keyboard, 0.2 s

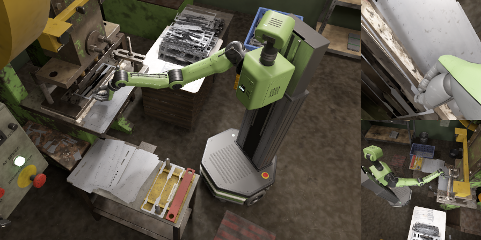R -448 1154 1063, -97 21 8, 22 98 3, 0, tips 15 42 124, 18 52 124, 4 51 125, -12 47 121. Base. Camera 1978, 1 79 61, 100 -1 0

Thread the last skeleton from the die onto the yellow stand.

> d6 r12 s1 i2 q2 l1 index 0 -1 0 ring 0 1 1
